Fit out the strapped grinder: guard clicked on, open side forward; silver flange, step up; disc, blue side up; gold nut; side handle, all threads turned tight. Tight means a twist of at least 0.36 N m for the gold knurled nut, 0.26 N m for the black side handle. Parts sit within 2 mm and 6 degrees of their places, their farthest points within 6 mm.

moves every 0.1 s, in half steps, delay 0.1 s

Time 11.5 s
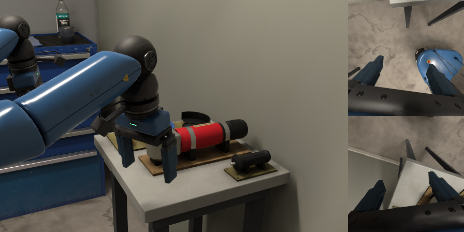C521 R490589405509599512418501557094e437544336 L413589472512599507519505402094e374554399

hold
R500496506504500498500
R503490516510500493500
R506482530515500489500
R508474542521500485500
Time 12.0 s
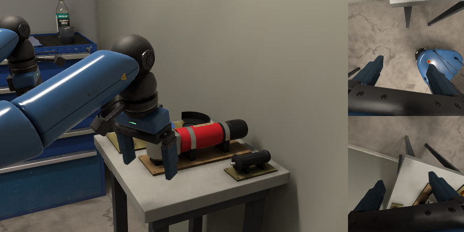C521 R491588408512598517418501557094e436544336 L413589473512599507519505402094e374554399

R510470548525500483500
R513466549527500483500
R510468548527500483500
R510470546525500483500
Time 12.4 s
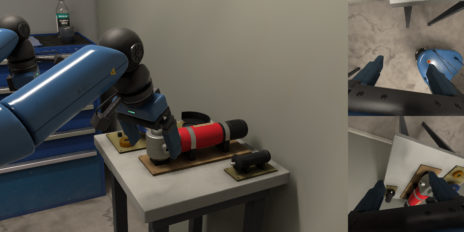C521 R493581418524591535418500557094e434545335 L413589473512599507519505402094e374554399

R508474536519500487500
R505480526516500491500
R503490516510498493500
hold
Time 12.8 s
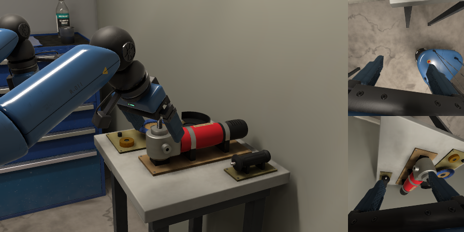C521 R495576426532582547418500557094e432546334 L413589473512599507519505402094e374554399

R500500500500500500500
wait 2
R500494500 L500494500
R500480500e500482500 L500480500e500482500
R500466500e500464498 L500466500e500464498
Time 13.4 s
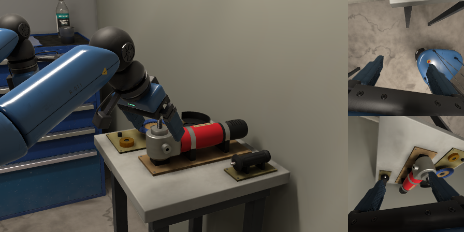C521 R495576426532582547417500556094e432546334 L413589472512599507519505402094e374554399

R500462500e498460498 L500462500e500458498
R498472498e498470498 L498472498e500468498
R498486498 L498486498e500484498
hold
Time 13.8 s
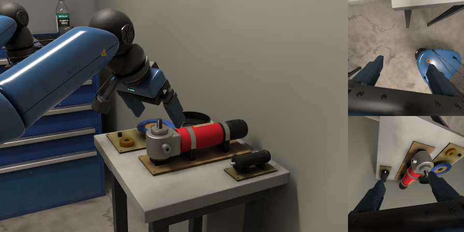C521 R495568426532582547417500556094e432539334 L413581472512599507519505402094e374547399

hold
hold
hold
hold
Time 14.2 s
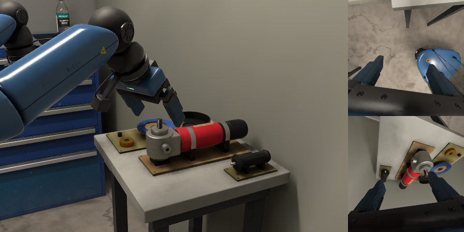C521 R495568426532582547417500556094e432538334 L413581472512599507519505402094e374546399

B503506502
B508516506
B514528511
L503506512 B520538515
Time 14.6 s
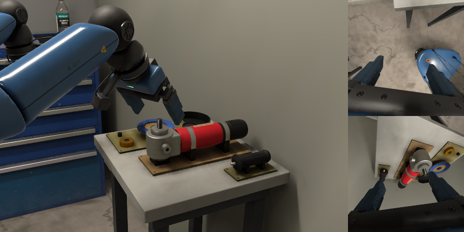C521 R494567429532582548417500556094e432538338 L413580475512599508520505402094e374546402

B524547518
B526553520
B527555521
B526553521
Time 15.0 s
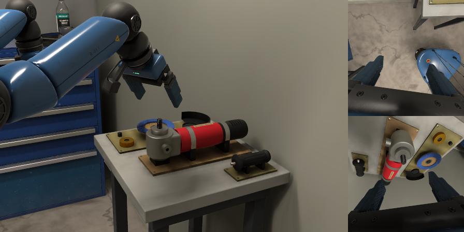C521 R494568458529582549414500551094e436538363 L409581500511599508525505403094e375546424

B524548519
B520542517
B516533514
B512523510
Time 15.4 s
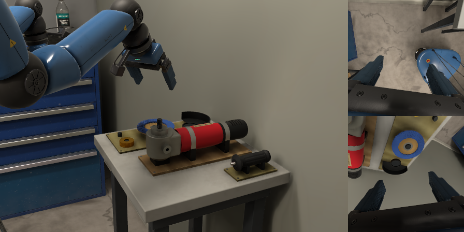C521 R490568490526582551411500546094e438538391 L403581527511599508531504405094e373546448

B507512505
hold
hold
hold
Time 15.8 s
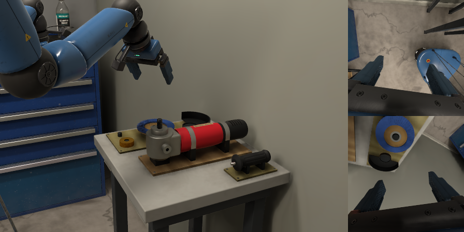C521 R488568501525582551410500544094e439538400 L401582535511599508532504405094e373546456

hold
hold
hold
hold
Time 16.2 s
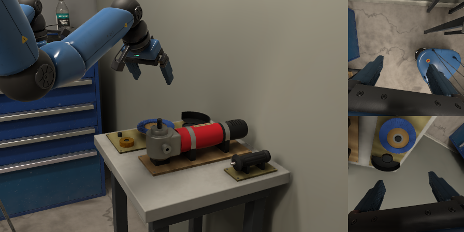C521 R488568498525582552410500544094e439538399 L401581533511599509532505405094e373546455

hold
hold
R500498494 L502498496500500500460
R505496486500502500500 L514500497500502498460
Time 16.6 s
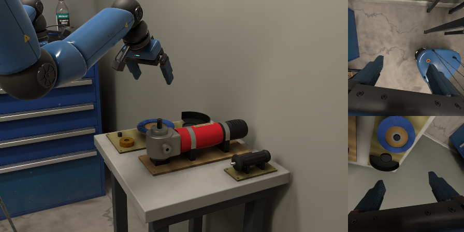C521 R488568499525582551410500544094e439538399 L401581534511599508532505405094e373546456

R515494471498504498500 L532502498500504496460
R527492449496506496500 L558506497500506492500
R538490426494508496500 L582508494501510488460
R545484412494510494500 L596508489501512486460
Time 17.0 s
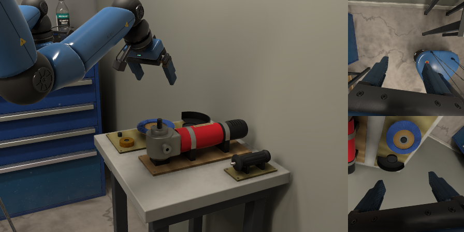C521 R491567492528582549412502547094e438540396 L408582533514599508530503405067e373546457

R549482403494510494500 L603508487499512484472
R549484401494510494500 L605508487499514482500
R547484403494512494500 L608508488499514482500
R547484405494512494500 L608510490499512484500
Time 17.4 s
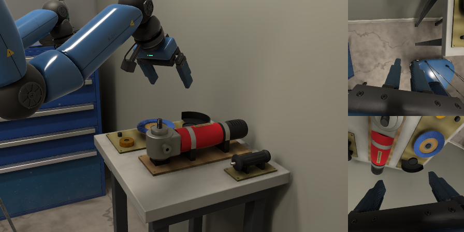C521 R502563472535583544415508553094e437543386 L431584531526596506521501402024e374546462

R549484405492510494500 L606510491501512484500
R549484403492510494500 L606508491501514484500
R549482401494512494500 L606506491499514484500
R547484401494512494500 L608508488499512482500
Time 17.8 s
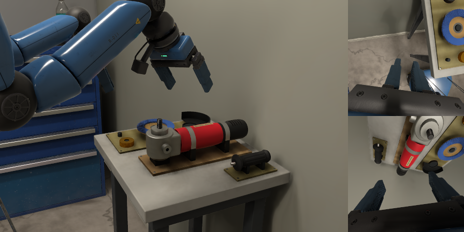C521 R513559451541584536420514559094e436544379 L454586529537593503511499401024e380546468

R547484403492512494500 L606508489501512482500
R547482403492512494500 L606508489501514484500
R549482403492512494500 L606508489499514484500
R549484405492510494500 L606508491499512482500
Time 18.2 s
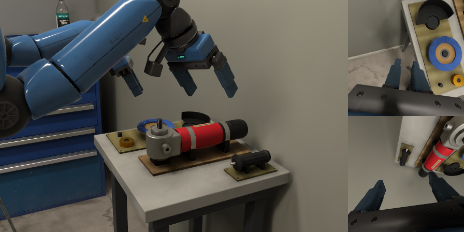C521 R524556429548583528427520565094e436545375 L478588526548588499500498400024e390544475

R547484407494510494500 L606506491501512482500
R540486418494510494500 L604506491501512484500
R533488432496508494500 L602506489501512484500
R522490453496506496500 L588506491501510486500
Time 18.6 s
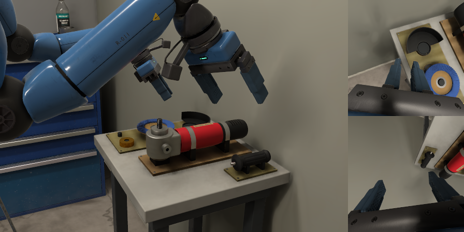C521 R534552409553583520433526569094e439545372 L502590524558581493491499400024e402540482

R514492469 L570504494499508490500
R507496486 L550502495500506492500
R500500496500502500500 L530500498502504494500
L512500499
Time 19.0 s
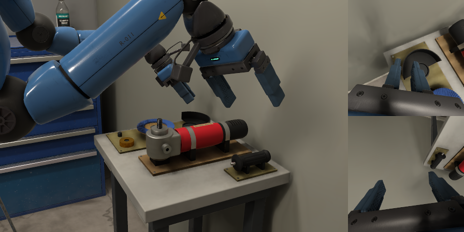C521 R538551401554582518435528570094e440544371 L518592522563577489484500401024e414534487

R498498500 L504498500
L500498500
hold
hold
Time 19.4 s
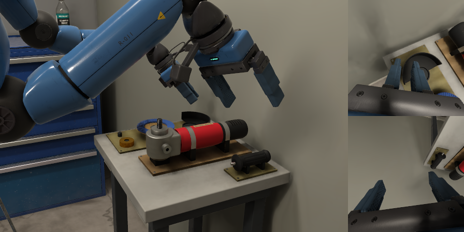C521 R537551401555582517435528571094e440544371 L520591522564576489483501401024e415533487

hold
R500500502 L500500502
R500498502
R500498502
L498500500
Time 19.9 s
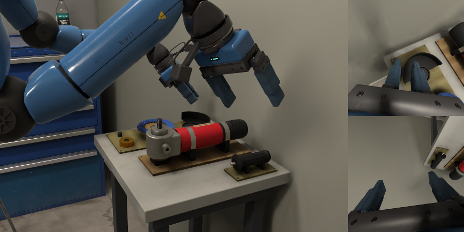C521 R538551401555582517435528571094e440544371 L520592522564576489483501401024e415533487

hold
hold
L502512500498502500500
L504526500
L504536502
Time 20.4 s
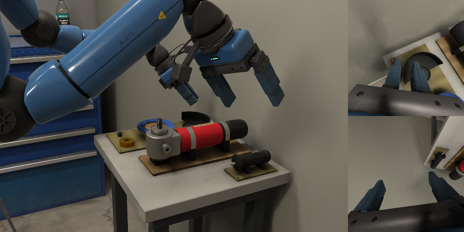C521 R538551401555582517435528571094e440544371 L520594522564576488482500402024e416533488

L502542502
L500538500
L500526500
hold
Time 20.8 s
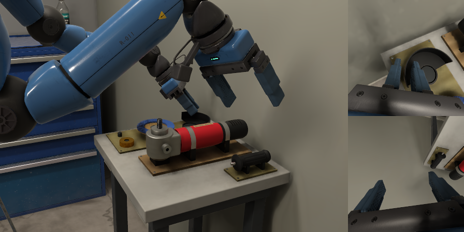C521 R538551401555582517435528571094e440544371 L521602523564576488482500402024e419530490

L498502498
hold
L500500500500500500476
hold
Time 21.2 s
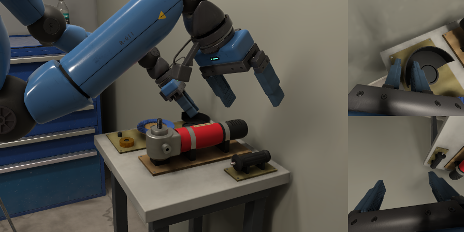C521 R538551401555582517435528571094e440544371 L520603522564576488482500402024e419530490

hold
hold
hold
hold
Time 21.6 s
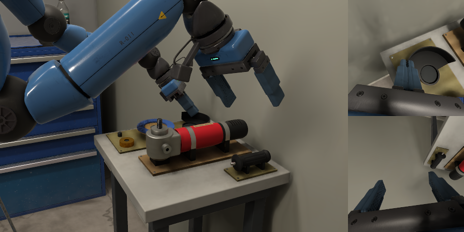C521 R538551401555582517435528571094e440544371 L521603523564576488482500402003e419530490

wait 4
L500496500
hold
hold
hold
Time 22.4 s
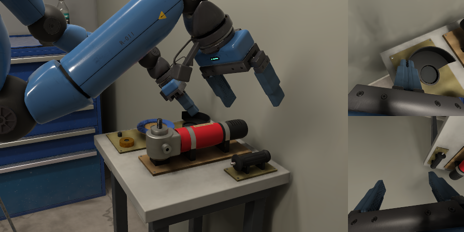C521 R538551401555582517435528571094e441544371 L521603523564576488482500402003e419530490

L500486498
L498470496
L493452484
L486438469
